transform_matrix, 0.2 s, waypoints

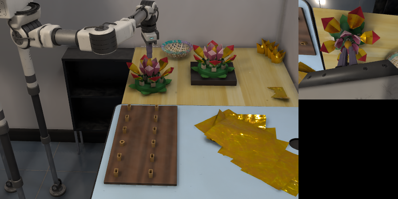R 685 254 157, 0 0 -100, -40 92 0, 7. Base. Camera 999 -1337 942, -17 83 -54, 98 18 -3
matrix: -0.916 -0.402 0.001 0.685 -0.402 0.916 0.004 0.254 -0.003 0.003 -1.000 0.157; gripper: 0.007
base: 0.000 0.000 0.000

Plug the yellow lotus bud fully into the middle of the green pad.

matrix: -0.916 -0.402 0.002 0.685 -0.402 0.916 0.004 0.254 -0.004 0.003 -1.000 0.157; gripper: 0.000
